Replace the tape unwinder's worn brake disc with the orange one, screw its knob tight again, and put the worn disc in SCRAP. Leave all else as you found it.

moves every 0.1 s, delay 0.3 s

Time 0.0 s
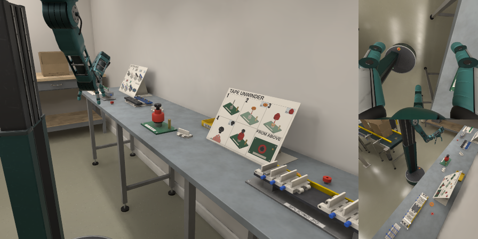C517 R373583625497600508600502508148t500416653i573542653m427542653e390548559

hold
R505498499501502500500t500506500i495497500m505497500
R512496497503506501500t500512500i490494500m510494500
R522493494506510501500t500511500i490494500m510494500
R531491492508514501500t500509500i491495500m509495500
R535489491509516501500t500506500i491495500m509495500
R536489491510516501500t500505500i491495500m509495500
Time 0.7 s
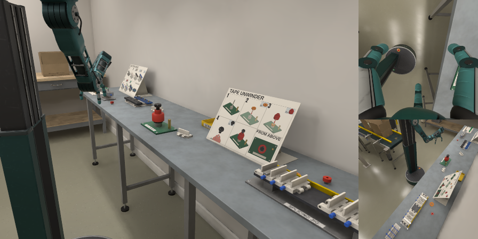C517 R376582624497599511600503503134t500425653i565538653m435538653e391549558

R536489492510516501500t500505500i491495500m509495500
R536489492509516501500t500507500i491495500m509495500
R535489492509517501500t500508500i491495500m509495500
R535489492509517501500t500508500i490494500m510494500
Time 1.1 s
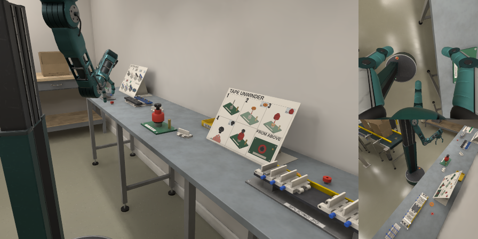C517 R390578621499597525598506482112t500433653i555532653m445532653e396554548

R535489491509516501500t500508500i491495500m509495500
R535489491510516501500t500508500i496498500m504498500
R536490492510516501500t500508500i497498500m503498500
R536490492510517501500t500508500
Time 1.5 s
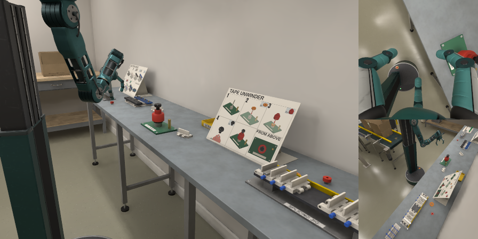C517 R405573618504593537591512460089t500442653i544525653m456525653e399558539

R535489492509517501500t500503500i493496499m507496499
R535489492509517501500t500512497i482489495m518489495
R535489493509516501500t500504499i496498499m504498499
R535489492510516501500t500500501i506503501m494503501
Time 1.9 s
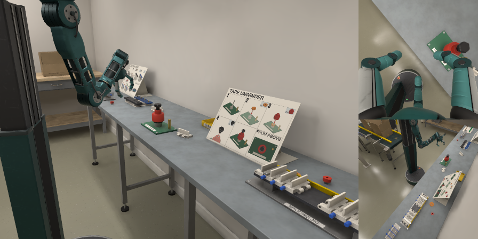C517 R420568615512587548579521442077t500452653i540523653m460523653e401560531

R535489492510517501500t500495501
R535489492510517500500
R534490493509516500500t500499500
R534490493509516501500
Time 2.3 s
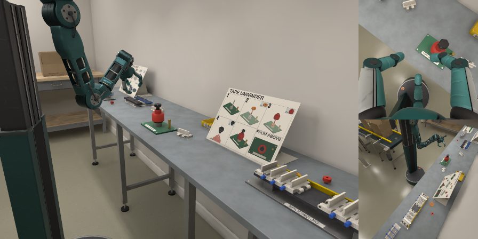C517 R435564612522580555563531429067t500456653i535520652m465520652e401561526

R530490494508514501500
R523492495506511501500
R513495497504507500500
R506499499
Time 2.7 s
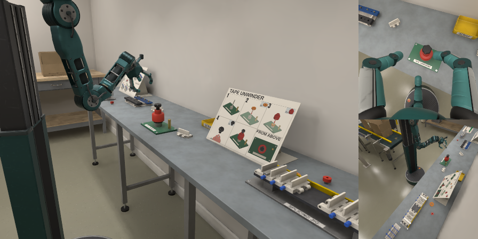C517 R449559609534573559545542421075t500454653i539523653m461523653e401562522

hold
hold
hold
R499500499 B501500501
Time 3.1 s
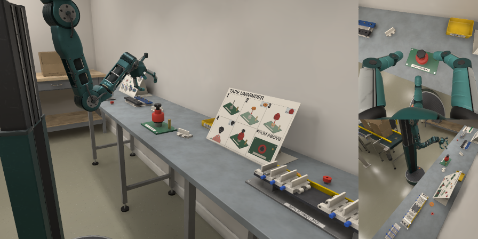C517 R455557608539571559539546420075t500454653i539523653m461523653e401562522

R498500497 B503500503
R495500496500501500500 B507500507
R494500496 B510500511
R493500495500501500500 B512500514
R493501493500502500500 B514500515
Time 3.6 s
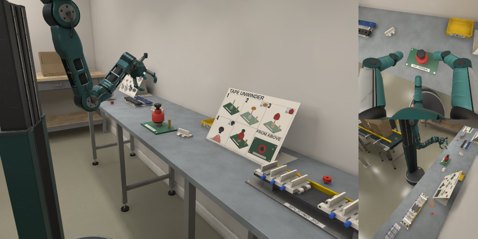C517 R454557608539571559539546420075t500454653i539523653m461523653e401562521

R493500491500502500500 B515500515
R494500490500502500500 B515500515
R496500490500502500500 B513500514
R498500491500503500500 B511500512
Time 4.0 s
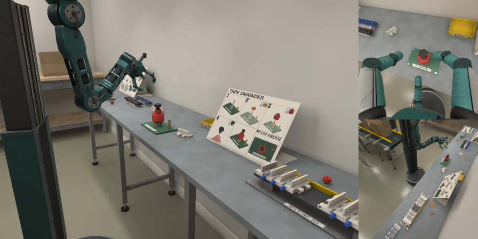C517 R452557610538571560540546421075t500454653i539523653m461523653e402563521

R500500492 B508500509
R501500494500502500500 B505500506
R503499495500502500500
R504499495500502500500
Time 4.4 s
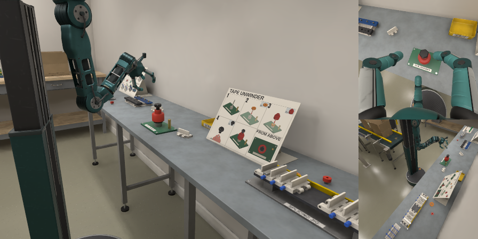C517 R452557610538571560541546421075t500454653i539523653m461523653e404563520

R504500496
R503500498
hold
R501500500
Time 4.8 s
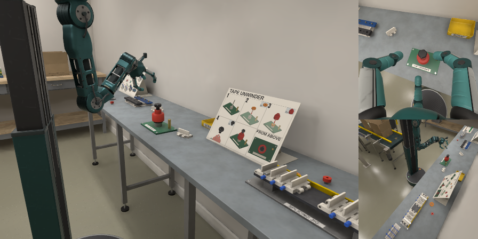C517 R453557609539571559539546420075t500454653i539523653m461523653e404564519

hold
hold
R502503503498503503500t500501500i499499500m501499500
R504508506495506506500t500505500i496497500m504497500
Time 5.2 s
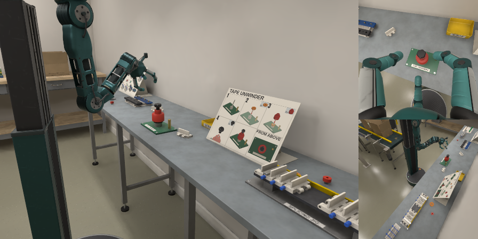C517 R454557608539571559539546420075t500454653i539523653m461523653e404564519

R507512510492508509500t500505500
R509515512490510511500t500505500i495497500m505497500
R510515513490512513500t500501500i499499500m501499500
R510516513490512513500t500509498i489494497m511494497
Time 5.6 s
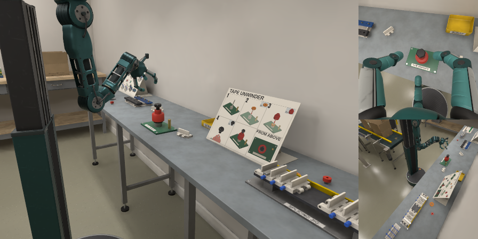C517 R455559609538574556534545417072t500455653i538522653m462522653e406563521

R509516512489511513500t500503500i498499500m502499500
R510516512489511512500t500508499i491495498m509495498
R510516512490512512500t500498501i503502501m497502501
R510516513490512513500
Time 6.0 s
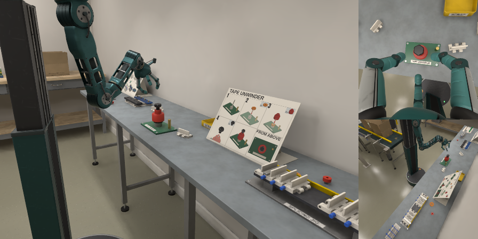C517 R459566614531587539513536408061t500461652i533519652m467519652e412561532

R510516513490512513500
R510516513490511512500t500499500
R510517512490511512500
R510518511490511512500
